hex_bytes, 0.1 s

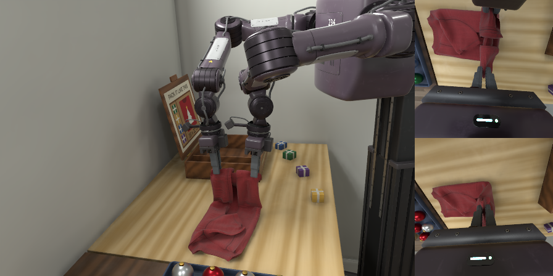R -3 452 973, 8 99 -8, 36 5 93, 7. L 111 450 927, -11 99 -4, 35 7 93, 7. Base. Camera 604, -3 33 94, 100 8 0

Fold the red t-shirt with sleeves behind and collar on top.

7FB7628358237F97FEF227FE75B8378257FA800F0C800800800
